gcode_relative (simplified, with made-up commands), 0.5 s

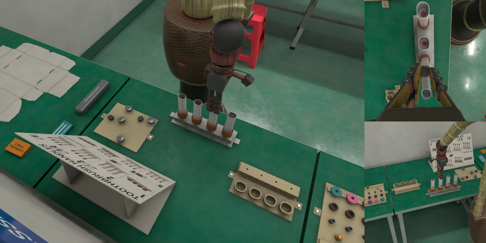R 439 280 176, -1 0 -100, -100 -6 1, 19. Base. Camera 895 424 787, -47 -29 -84, -50 86 -2

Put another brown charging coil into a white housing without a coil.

G91 G1 X0.1 Y0.5 Z0.3 A0.0 B0.0 C0.0 S29.6
